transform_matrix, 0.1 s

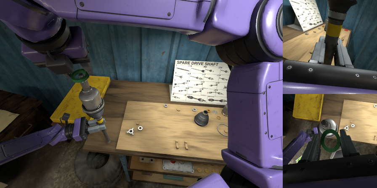R 442 9 526, 51 -10 -86, -19 -98 0, 45. L 491 10 191, -16 -99 1, -99 16 0, 25. Base. Head -23 45. Camera 123 -31 714, 65 -28 -71, -40 -92 0
right matrix: 0.842 -0.185 0.506 0.442 -0.158 -0.983 -0.097 0.009 0.515 0.001 -0.857 0.526; gripper: 0.045
left matrix: 0.001 -0.987 -0.160 0.491 0.006 0.160 -0.987 0.010 1.000 0.000 0.006 0.191; gripper: 0.025
base: 0.000 0.000 0.000
head: -0.409 0.785

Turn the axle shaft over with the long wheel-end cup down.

right matrix: 0.844 -0.163 0.511 0.453 -0.139 -0.987 -0.086 0.021 0.519 0.002 -0.855 0.516; gripper: 0.044
left matrix: 0.001 -0.987 -0.159 0.493 0.001 0.159 -0.987 0.009 1.000 0.001 0.001 0.190; gripper: 0.015
head: -0.407 0.785
